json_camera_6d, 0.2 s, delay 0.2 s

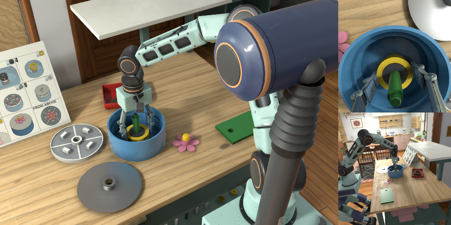R -107 65 1302, 1 77 63, -85 34 -40, 78. Camera 932, -1 -76 -64
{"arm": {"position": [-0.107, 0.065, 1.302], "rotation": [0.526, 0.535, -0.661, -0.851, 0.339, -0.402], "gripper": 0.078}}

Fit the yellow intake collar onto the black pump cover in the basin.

{"arm": {"position": [-0.107, 0.065, 1.302], "rotation": [0.526, 0.536, -0.661, -0.851, 0.339, -0.402], "gripper": 0.093}}
